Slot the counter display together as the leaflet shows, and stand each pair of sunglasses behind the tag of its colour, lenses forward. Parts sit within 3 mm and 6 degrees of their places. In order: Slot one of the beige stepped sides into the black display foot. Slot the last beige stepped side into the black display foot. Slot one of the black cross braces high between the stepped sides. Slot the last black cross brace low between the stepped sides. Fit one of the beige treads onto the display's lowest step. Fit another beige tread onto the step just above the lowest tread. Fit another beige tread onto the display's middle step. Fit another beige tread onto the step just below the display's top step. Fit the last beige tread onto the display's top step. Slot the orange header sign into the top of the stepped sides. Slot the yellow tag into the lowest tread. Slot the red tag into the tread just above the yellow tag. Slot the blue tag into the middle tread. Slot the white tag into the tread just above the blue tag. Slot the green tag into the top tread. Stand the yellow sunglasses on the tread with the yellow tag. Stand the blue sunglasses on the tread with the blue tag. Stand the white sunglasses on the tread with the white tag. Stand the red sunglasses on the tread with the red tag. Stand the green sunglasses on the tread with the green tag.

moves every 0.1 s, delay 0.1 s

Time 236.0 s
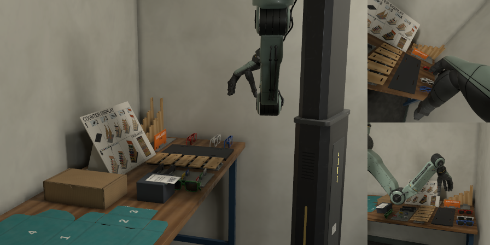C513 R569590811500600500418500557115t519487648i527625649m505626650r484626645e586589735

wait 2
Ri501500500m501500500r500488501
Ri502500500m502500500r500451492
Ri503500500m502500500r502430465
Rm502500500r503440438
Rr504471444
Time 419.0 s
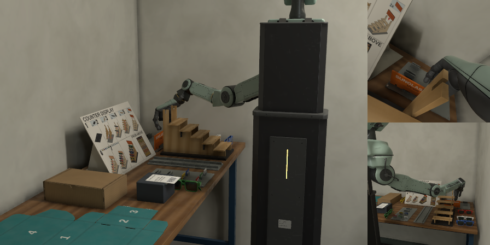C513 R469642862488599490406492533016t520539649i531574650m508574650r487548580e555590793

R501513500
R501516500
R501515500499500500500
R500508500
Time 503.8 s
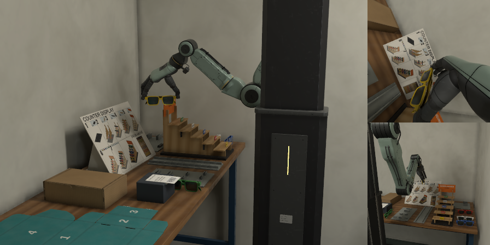C513 R471587777499593537400499498115t520480643i527636644m505627648r484626645e571580740

hold
hold
R511506509500495500500
R522514516500489500500
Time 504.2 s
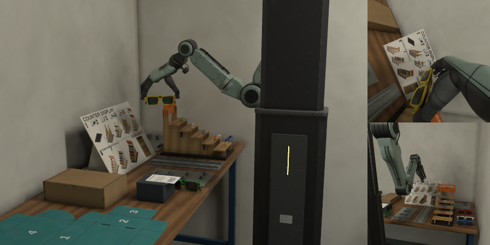C513 R472587777498593537400499497115t520480643i527636644m505627648r484626645e572581741

R530519521500485500500
R534520524500483500500
R537522525500482500500
R538522523499482500500
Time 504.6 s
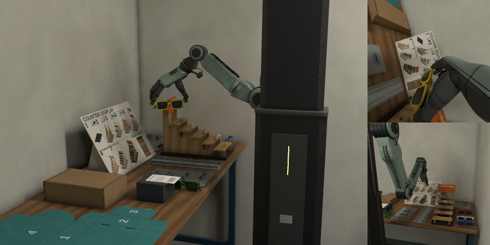C513 R483595785491593536403499477115t520480643i527636644m505627648r484626645e582585743

R540523518499483500500
R543524515500483500500
R546524511500484499500
R547524509500484499500
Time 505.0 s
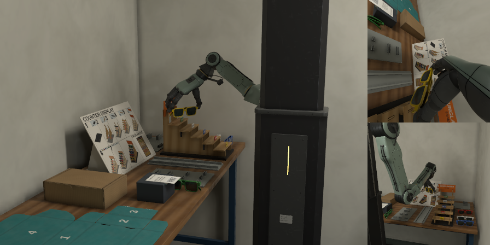C513 R500605793480593532413498451115t519480643i527636644m505627648r484626645e595588743

R545524511500484499500
R543525516500485499500
R542526521500485499500
R540525524500484498500
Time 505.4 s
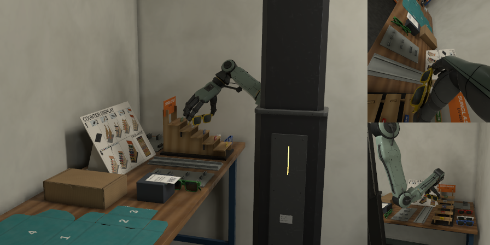C513 R520615798472592526427497431115t519480643i527636644m505627648r484626645e603589742

R538526526500484498500
R536527527500484498500
R532528524500485498500t500504501i499486505
R527528520500486498500
